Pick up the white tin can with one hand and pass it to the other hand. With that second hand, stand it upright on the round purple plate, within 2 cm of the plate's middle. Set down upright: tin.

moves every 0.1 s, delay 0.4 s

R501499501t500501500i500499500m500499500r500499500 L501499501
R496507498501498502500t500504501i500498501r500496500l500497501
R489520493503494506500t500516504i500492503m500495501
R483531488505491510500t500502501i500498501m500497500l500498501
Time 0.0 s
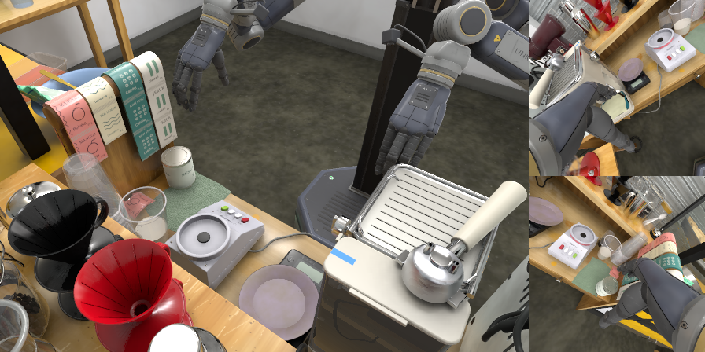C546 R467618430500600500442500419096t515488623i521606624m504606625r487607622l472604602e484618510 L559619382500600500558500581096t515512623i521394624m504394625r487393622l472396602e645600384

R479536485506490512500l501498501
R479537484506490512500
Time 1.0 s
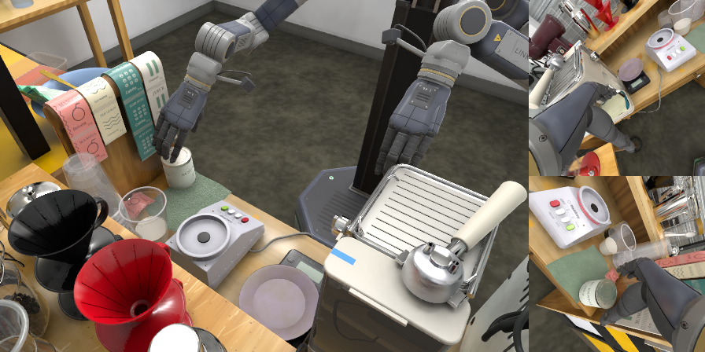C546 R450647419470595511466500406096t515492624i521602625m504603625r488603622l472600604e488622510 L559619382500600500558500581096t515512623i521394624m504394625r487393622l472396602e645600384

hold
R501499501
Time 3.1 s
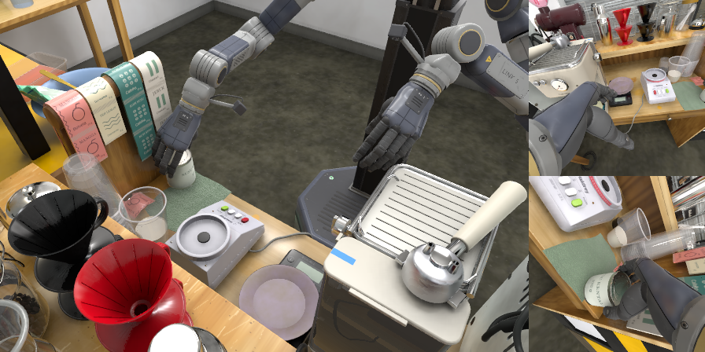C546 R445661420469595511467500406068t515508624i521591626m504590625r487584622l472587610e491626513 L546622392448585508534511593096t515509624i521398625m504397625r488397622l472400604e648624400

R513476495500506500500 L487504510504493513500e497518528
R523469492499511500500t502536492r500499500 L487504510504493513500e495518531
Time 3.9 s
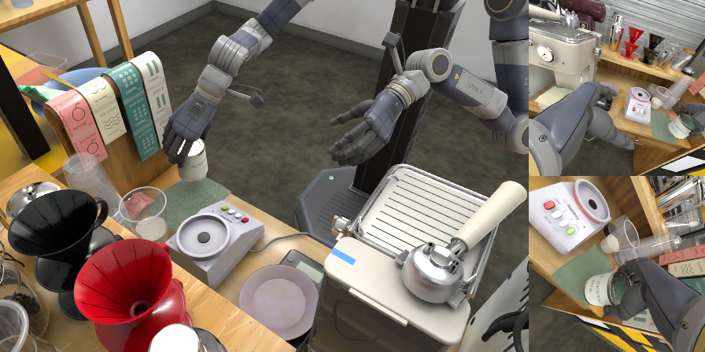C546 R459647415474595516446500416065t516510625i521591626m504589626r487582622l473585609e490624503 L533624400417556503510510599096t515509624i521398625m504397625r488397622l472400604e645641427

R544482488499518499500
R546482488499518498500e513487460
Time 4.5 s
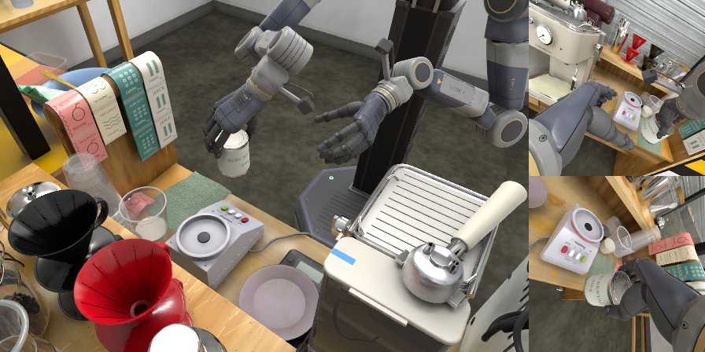C546 R487636407486596523416501446065t516510625i521591625m504589626r487582622l473585609e496618478 L528625402410544500503507600096t515509624i521398625m504397625r488397622l472400604e643644436

R506496504501507499500e495479493
R511495500500504499500e502488491
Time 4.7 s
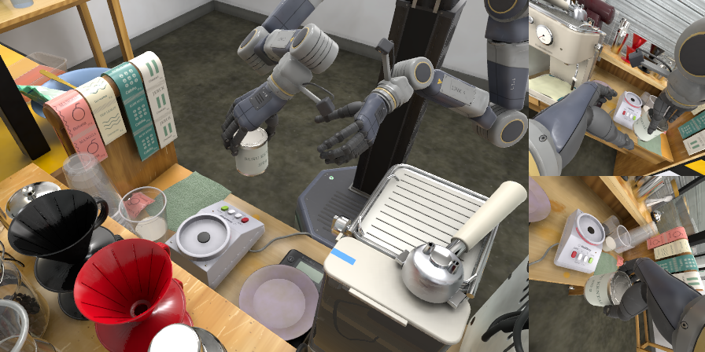C546 R494633405488597523412501452065t515509625i521590625m504589626r487582622l473585609e497616474 L528625402410544500503507600096t515509624i521398625m504397625r488397622l472400604e643644435

R513494498500504499500e502484490
R512494498500504500500e502480489
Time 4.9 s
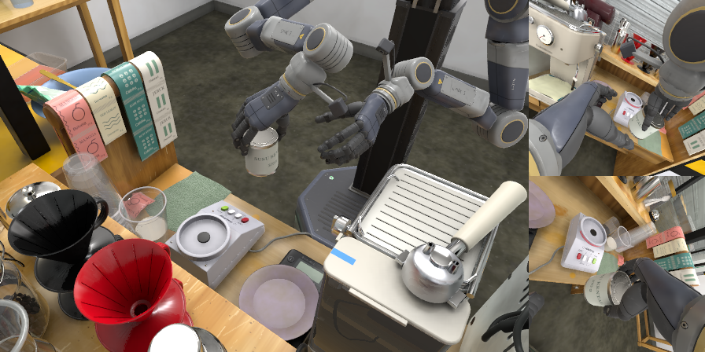C546 R497632405490597524409501458065t515509625i521591625m504589626r487582622l473585609e488598470 L528625402410544500503507600096t515509624i521398625m504397625r488397622l472400604e643644436

R513494498500504500500e502480490
R518490497499507499500e506470484
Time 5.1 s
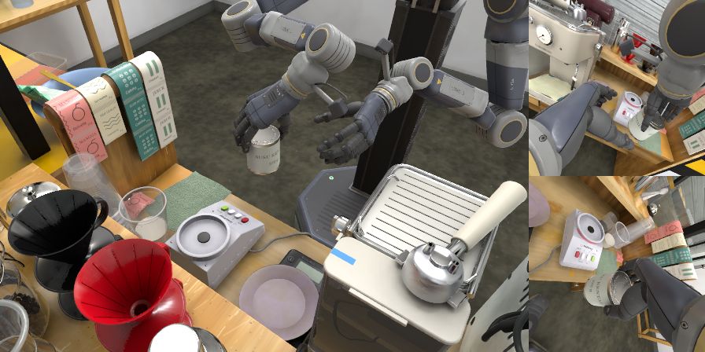C546 R499632405491596525408502460065t515509625i521591625m504589626r487582622l473585609e488597469 L528625402410545500503507600096t515509624i521398625m504397625r488397622l472400604e643645436

R524487496499509499500e510464481
R518490497500507500500e509473486
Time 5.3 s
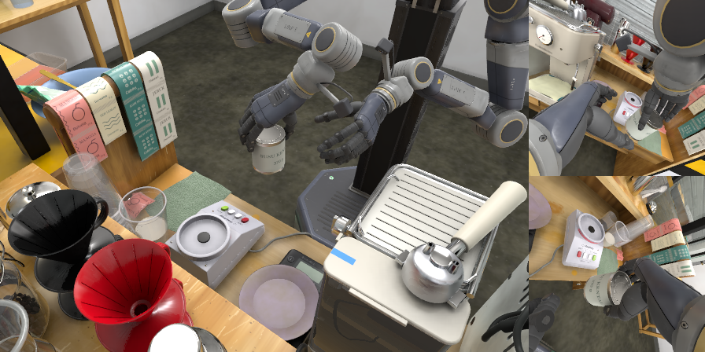C546 R503630404492596525407502464065t515509625i521591625m504589626r487582622l473585609e489591465 L528625402410544500503507600096t515509624i521398625m504397625r488397622l472400604e643644436

Le499500499
R501498501
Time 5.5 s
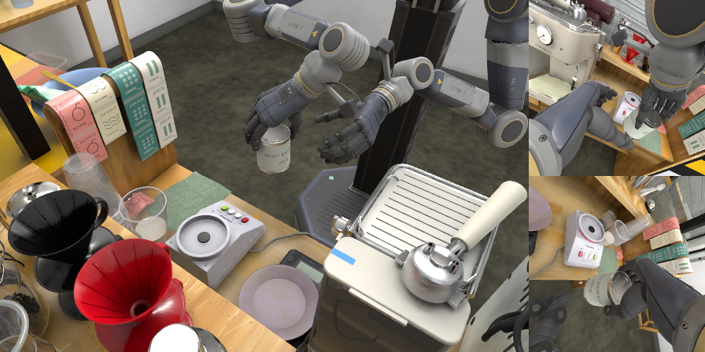C546 R506629403494597525405502469065t515509625i521591625m504589626r487582622l473585609e490585462 L528625402410545500503507600096t515509624i521398625m504397625r488397622l472400604e643645436

hold
hold
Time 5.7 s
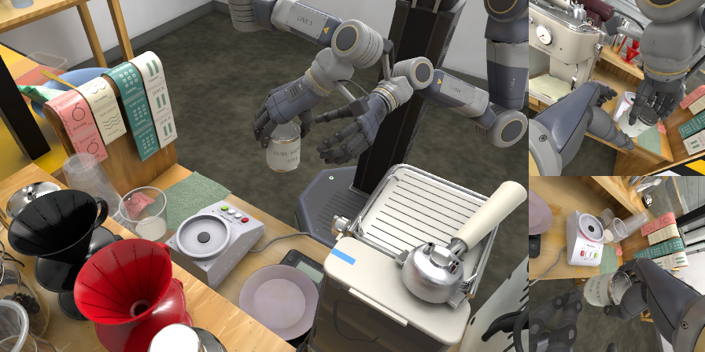C546 R511627402495597525403502474065t515509625i521590625m504589626r487582622l473585609e492579459 L528625402410544500503507600096t515509624i521398625m504397625r488397622l472400604e643645436

hold
L501499502
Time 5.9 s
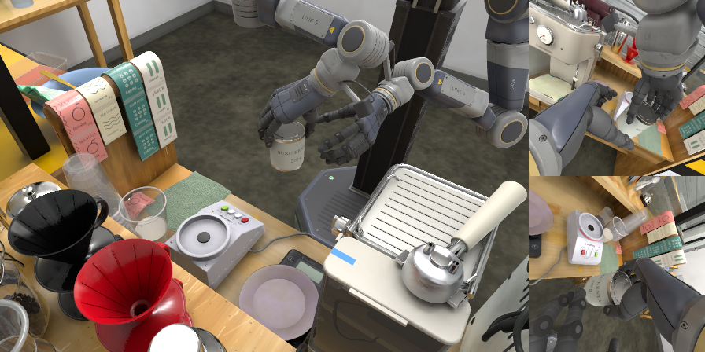C546 R511627402496597525403502475065t515509625i521590625m504589626r487582622l473585609e492578459 L528625402410544500503507600096t515509624i521398625m504397625r488397622l472400604e643644435

L502499502
hold
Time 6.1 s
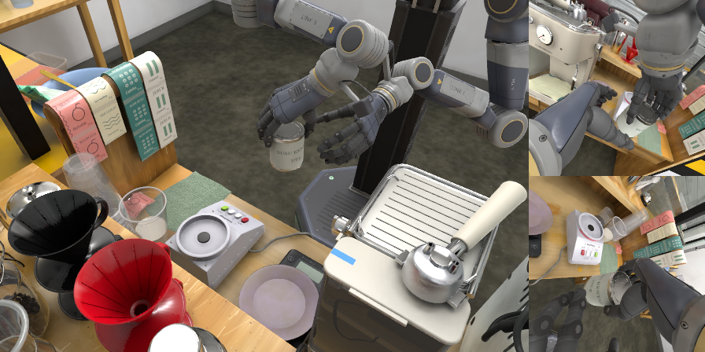C546 R511627402496597525403503475065t515509625i521590625m504589626r487582622l473585609e492578459 L528625402410544500503507600096t515509624i521398625m504397625r488397622l472400604e643644435

hold
L490501501e487504508
L480504501e479504503
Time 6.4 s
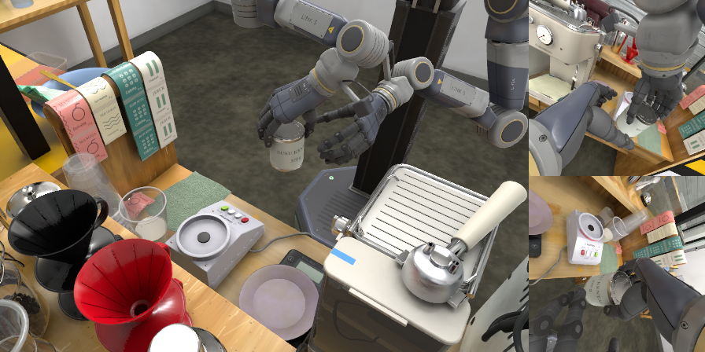C546 R511627402496597525403502475065t515509625i521590625m504589626r487582622l473585609e492578459 L528625402410544500503507600096t515509624i521398625m504397625r488397622l472400604e643644436

L476506502e480499486
R500498501 L474505501500500500500e480495474
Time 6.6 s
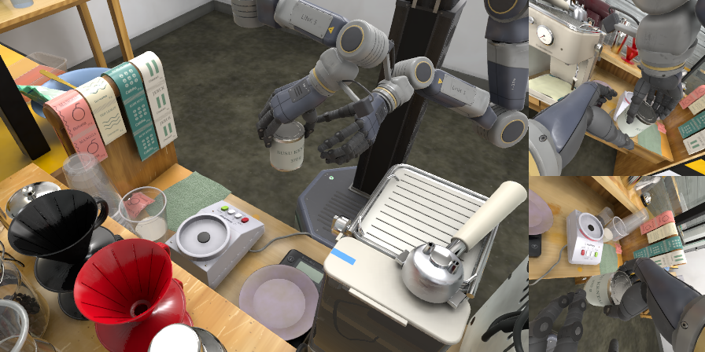C546 R511627402496597525403502475065t515509625i521590625m504589626r487582622l473585609e492578459 L529625403410544500503507600096t515509624i521398625m504397625r488397622l472400604e643644435

L473504501t500494500i500503500m500505500r500505500l500502502
L478503502
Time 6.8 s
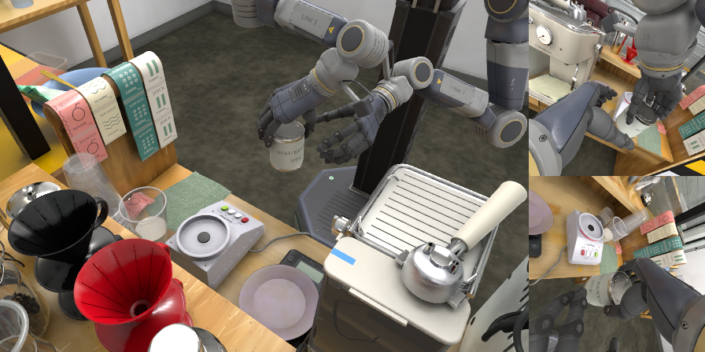C546 R511627402496597526403502475065t515509625i521590625m504589626r487582622l473585609e492578459 L527625402410544500503507600096t515509624i521398625m504397625r488397622l472400604e641645437

L485501502i500504500m500505500r500505500
L493500502t500497501m500501500
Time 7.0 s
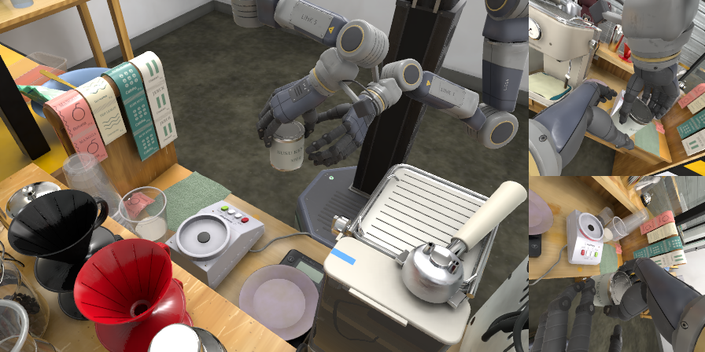C546 R511627402496597525403502475065t515509625i521590625m504589626r487582622l473585609e492578459 L521627403411545500504507600096t515509624i521398625m504397625r488397622l472400604e636645434

Rt500536493m500485498r501498499 Lt500485501i500508501m500505500
Lt499500500i500501500m500501500
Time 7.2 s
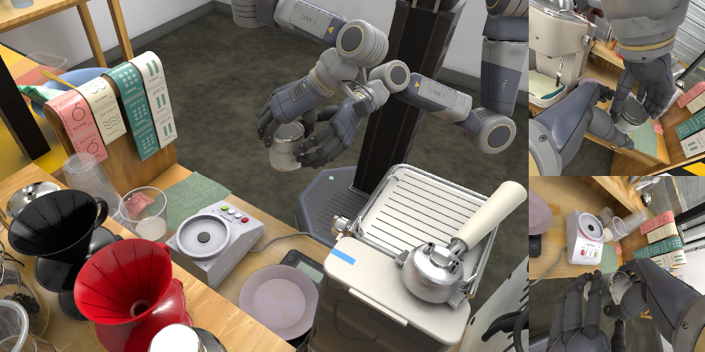C546 R511627402496597526403502475065t515509625i521590625m504589626r487582622l473585609e492578459 L515628402411545500504507600094t515508624i521399626m504398625r488398622l472401605e632643428

Lt500499499i500503499m500504500r500505500l500502501
Lt500496499i500508499m500511500r500512500l500507503
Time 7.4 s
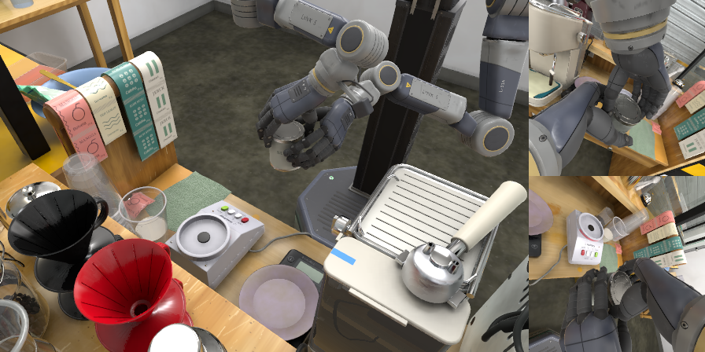C546 R511627402496597526403503475065t515509625i521590625m504589626r487582622l473585609e492578459 L511628403410545500504507600086t515503624i521402626m504402625r488402622l472402606e628642424

Lt500491500i500510500m500512500r500512500l501508503
Lt500489500i500506500m500512500r500512500l501510502
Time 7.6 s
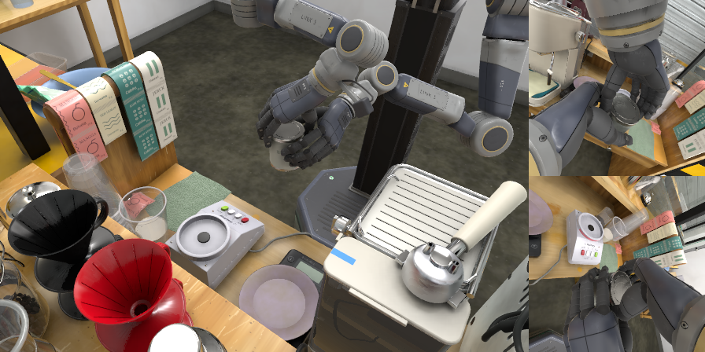C546 R511627402496597525403502475065t515509625i521590625m504589625r487582622l473585609e492578459 L511628403410545500503507600076t515496625i521406626m504404625r488403622l472402606e628642424

R500498501499500500500 Lt500494500m500501499r500501500l500506501
Lt501479499i500510500m500504499r500502500
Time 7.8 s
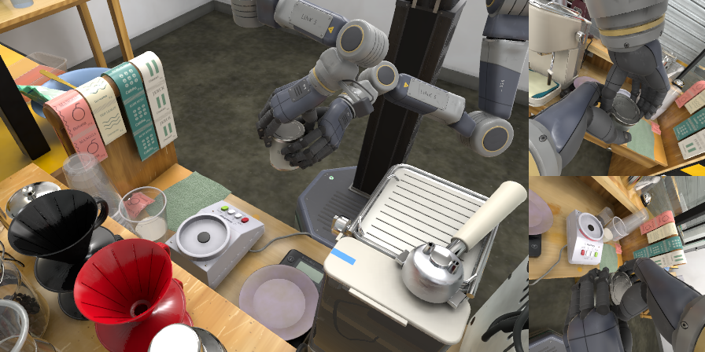C546 R511627402496597525403502475066t514509625i521590625m504589625r488582621l473585609e492578459 L511628403410545500504507600078t515499625i521406625m504406625r488406622l472403606e628642424

Rt503537492m501486498 Lt501465495i500517499m500507499r500503500
R501498500 Lt502462494i499520499m500510499
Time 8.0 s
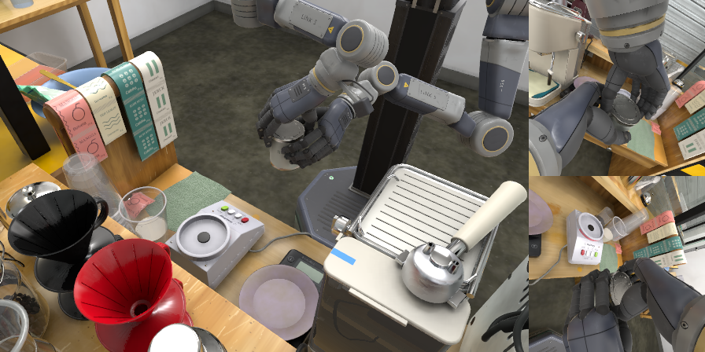C546 R511627402496597526403503475066t513509625i521590625m504589625r488582621l473585609e492578459 L511628403411545500503507600069t515495624i521411625m504411626r488412622l472408608e628642424

Lt501463493i499521499m500512499l500501500
Li499522499
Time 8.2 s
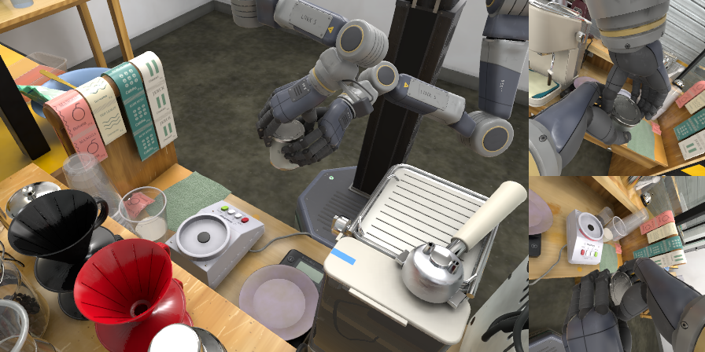C546 R511627403496597525403502475066t513509625i521590625m504589625r488582621l473585609e492578459 L511628403411545500503507600069t515495624i521411625m504411625r487413622l473414609e628642424

Lr501505500
hold
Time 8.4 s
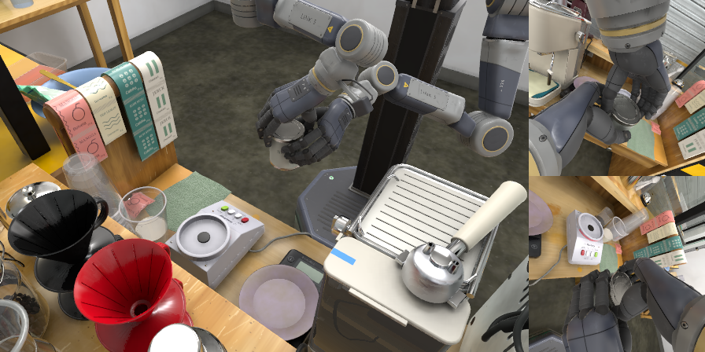C546 R511627402496597525403502475066t513509625i521590625m504589625r488582621l473585609e492578459 L511628403411545500504507600067t516493625i521411625m504411625r487413622l472414609e628642424

Rt504537492i499478499r500499500
R500499501t503527496i499485500m500490499
Rt501508500i500496500m500497500r500499500
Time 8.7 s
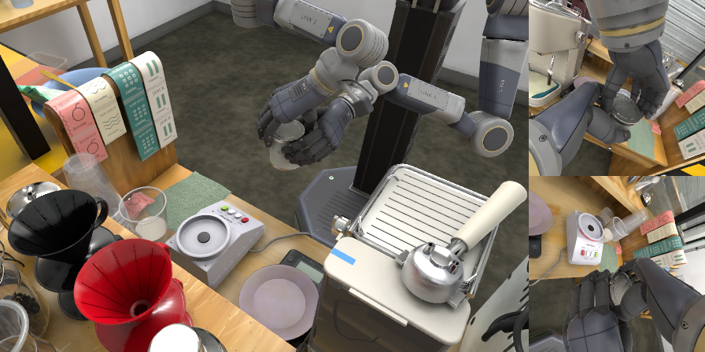C546 R511627402496597525403502474066t514509625i521590625m504589625r488582621l473585609e492578459 L511628403411545500504507600066t515492625i521411625m503410625r487412622l472415609e628642424

R501499501t499499500i500501500m500501500r500501500l500501500
Rt499498500i500502500m500502500r500503500l500503500
Rt499497500i500503500m500504500r500504500l500504500
Rt500496500i500504500m500504500r500506500
Rt501492499i500506500m500506500r500509500l500506498
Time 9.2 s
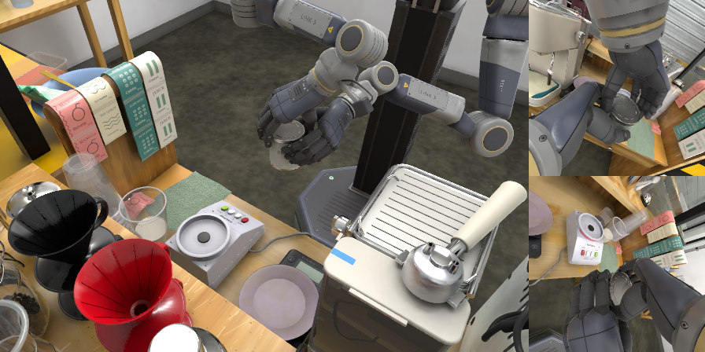C546 R511627402496597525403502475068t514507625i522591625m504590625r488582621l473585609e492579459 L511628403411545500504507600066t515492625i521411626m503411625r487412622l472415609e628642424

Rt501495500i500502500m500502500r500508500
R500495501t501494500i499502500m500503500r500509500l500508497
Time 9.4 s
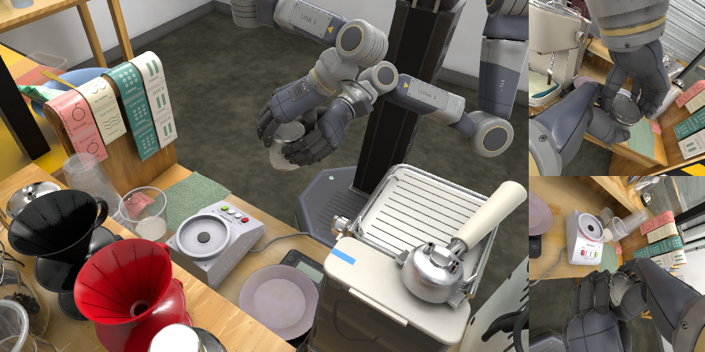C546 R511627402496597525403502474071t513505625i522592625m504591625r488584621l472588609e492578459 L511629403411545500504507600066t515492625i520411626m503411625r487412622l472415609e628642424

R500480501500499500500i499500500m500501500e499480499
R499465504500497500500t501495500i500504500m500504500r500507500l500506497e496463503 L501499498500499500500
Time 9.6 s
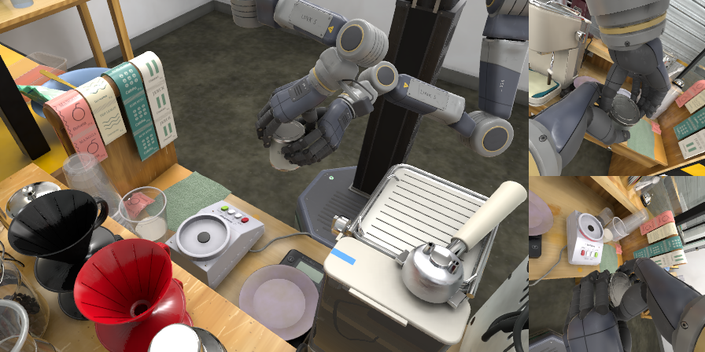C546 R511627402496597525403502474076t513503625i522594625m504594625r487587621l472589609e492578459 L511629403411545500504507600066t514492625i520411626m503411625r487412622l472415609e628642424

R494461516500491500500t501494500i500505500m500506500r500506500l500506497e486455517 L501503486500495501500
R487467529500486500500e477451534 L500507473500490501500
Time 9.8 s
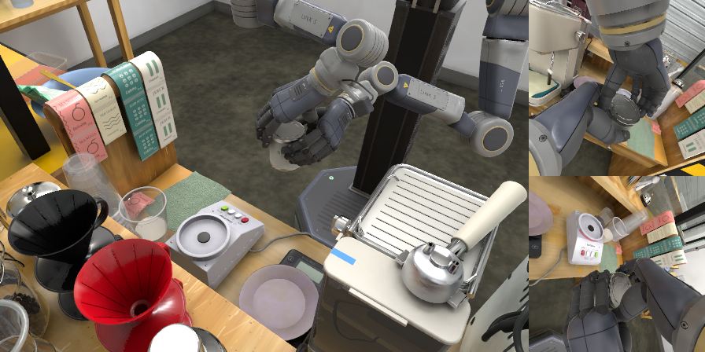C546 R511627402496597525403502474082t514499624i522597625m504596625r487593621l472593608e492578459 L511629403411545500504507600066t514492625i520411626m503411625r487412622l472415609e628642424

R483480540500484500500t499496499e474454547 L498511462501485501500
R481491545500484499500e475465554 L497512456501483502500
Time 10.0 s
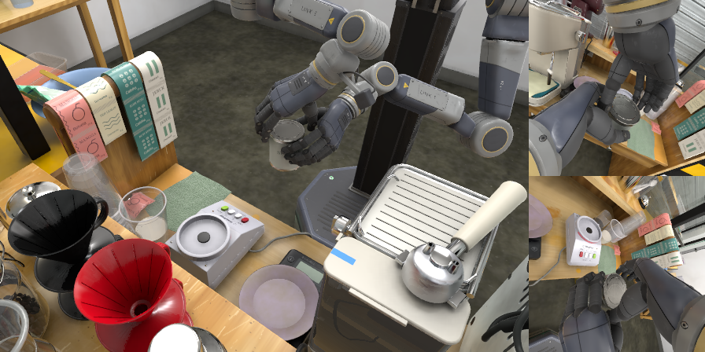C546 R510619403495597525404502472087t515496624i521598625m504597625r487598621l473597606e491570459 L511629402411545500503507600066t514492625i520411626m503411625r487412622l472415609e628642424

R484493540501486499500 L498512453501483502500
R489491530501490500500e484499536 L498512451501482501500
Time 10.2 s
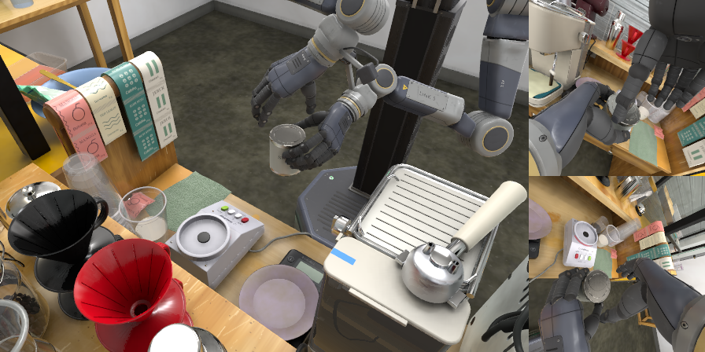C546 R508611409492597524407502462095t516492624i521602625m504602625r487602621l473601604e486559467 L511631396410544493496506600066t514492625i520411626m503411625r487412622l472415609e627642423

R495493515500495500500e491506518 L498511451501482501500
Re497505504 L497511451500482502500
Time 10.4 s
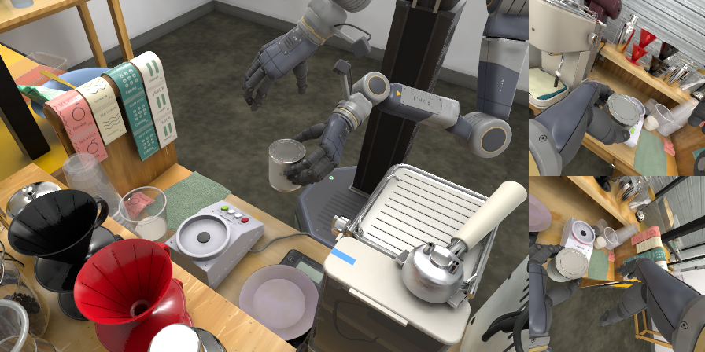C546 R503609418490597523413502451096t515491624i521602625m504602625r487602621l472602604e480551479 L510634386411543482483505598066t514492625i520411626m503411625r487412622l472415609e624640421

L497511451501482502500
L496510452501482501500
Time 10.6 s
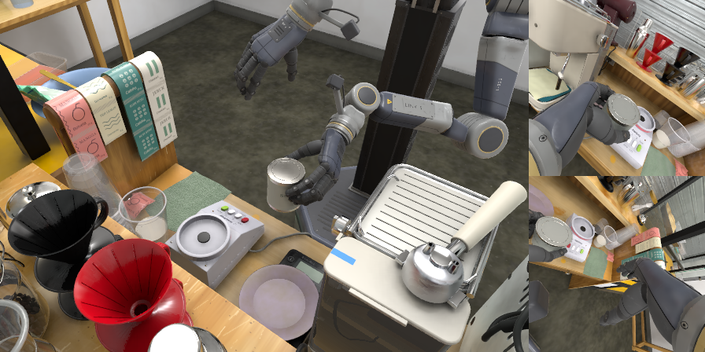C546 R500607425488597522417502444096t515491624i521602625m504602625r487602621l472602604e477550488 L509637374414542471470504595066t514492625i520411626m503411625r487412622l472415609e619638417

L495511454501482501500e462475486
L494511458501483501500e461472489
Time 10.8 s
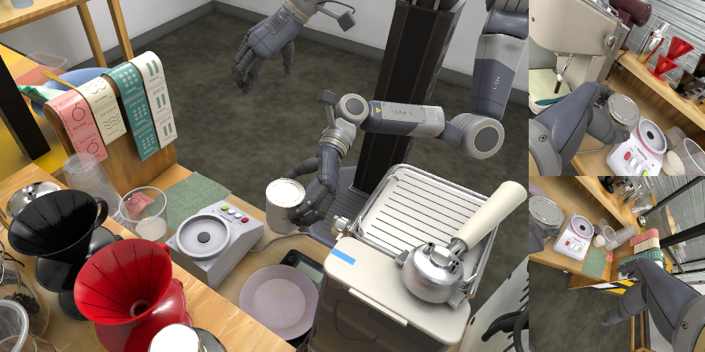C546 R500607426488597522418503443096t515491624i521602625m504602625r487602621l472602603e476551489 L508639363418541459457503590066t514492625i520411626m503411625r487412622l472415609e614635414

L495510467500487501500
L496508478500492501500
